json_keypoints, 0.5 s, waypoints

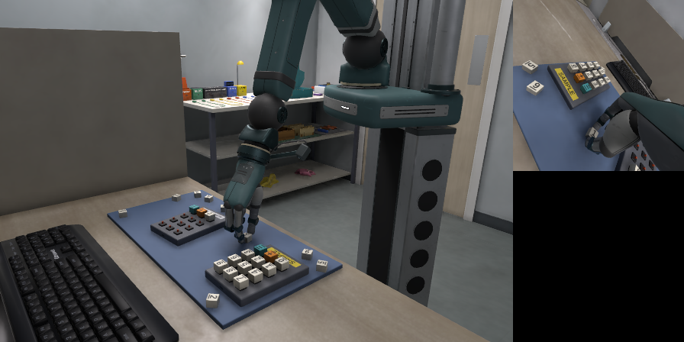R 461 346 26, -7 -12 -99, 72 68 -14, 7, tips 15 31 124, 15 62 126, 6 43 74. Camera 586 1008 365, -21 -93 -30, -98 22 0
{"arm": {"points": [469.7, 360.9, 145.1, 450.9, 337.2, 28.2, 470.5, 355.5, 24.4], "thumb": [15.0, 30.6, 124.5], "index": [15.2, 61.9, 126.0], "middle": [6.4, 43.4, 74.0]}}

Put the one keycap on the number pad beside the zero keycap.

{"arm": {"points": [469.5, 359.9, 150.9, 453.2, 339.0, 33.5, 467.8, 352.5, 30.8], "thumb": [16.0, 37.1, 122.9], "index": [16.5, 54.0, 123.7], "middle": [6.4, 43.4, 71.1]}}
